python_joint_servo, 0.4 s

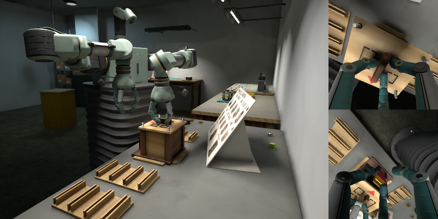R joints 102 55 -94 142 -115 106 108, 323 -222 195, 0 1 -100, -57 82 0, 44, tips 0 -30 147, 26 15 147, -26 15 146. L joints 93 -11 -95 72 -121 111 27, 462 -131 153, -1 9 -100, 94 -33 -4, 27, tips 0 24 144, 19 -11 144, -18 -9 143. Torso joints 416. Base. Camera 1010 -763 387, -64 74 -22, 76 66 1
right.servo_j([1.781, 0.952, -1.644, 2.474, -2.013, 1.856, 1.892])
right.gripper.move(0.044)
right.move_thumb(0.000, -0.030, 0.147)
right.move_index(0.026, 0.015, 0.147)
right.move_middle(-0.026, 0.015, 0.146)
left.servo_j([1.632, -0.186, -1.661, 1.258, -2.114, 1.930, 0.476])
left.gripper.move(0.027)
left.move_thumb(0.000, 0.024, 0.144)
left.move_index(0.019, -0.011, 0.144)
left.move_middle(-0.018, -0.009, 0.143)
torso.move(0.416)
base.move(0.000, 0.000, 0.000)

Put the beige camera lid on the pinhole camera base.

right.servo_j([1.781, 0.945, -1.642, 2.472, -2.012, 1.857, 1.897])
right.move_index(0.026, 0.015, 0.146)
left.servo_j([1.690, -0.103, -1.600, 1.393, -2.111, 1.999, 0.582])
left.gripper.move(0.045)
left.move_thumb(0.000, 0.030, 0.147)
left.move_index(0.026, -0.015, 0.147)
left.move_middle(-0.027, -0.016, 0.147)
